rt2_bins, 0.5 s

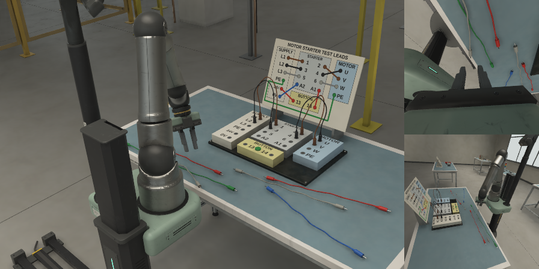R 293 128 978, -14 -38 -91, 94 -35 0, 26. Base. Camera -710 -1002 1888, 60 63 -49, 70 -71 -7

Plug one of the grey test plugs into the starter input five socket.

0 127 124 92 98 139 109 196 128 128 128
